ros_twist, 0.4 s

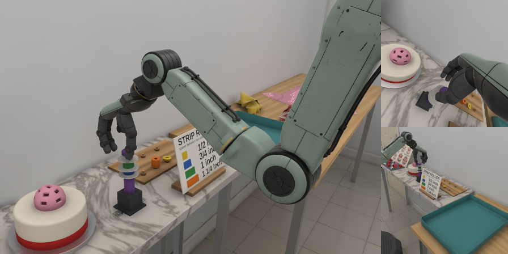R 566 186 175, 0 0 -100, 95 31 0, 47, tips 19 20 149, 30 86 150, 9 86 150, -13 48 79. Base. Camera -165 511 552, 74 -56 -36, -59 -81 5

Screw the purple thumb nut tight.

twist: {linear: {x: 0.056, y: -0.012, z: 0.000}, angular: {x: 0.00, y: 0.00, z: 0.00}}
gripper: {position: 0.035}
thumb: {thumb_x: -0.001, thumb_y: 0.011, thumb_z: 0.000}
index: {index_x: 0.000, index_y: 0.000, index_z: 0.000}
middle: {middle_x: 0.000, middle_y: 0.000, middle_z: 0.000}
ring: {ring_x: 0.000, ring_y: 0.000, ring_z: 0.000}
cmd_vel: {linear: {x: 0.000, y: 0.000}, angular: {z: 0.002}}
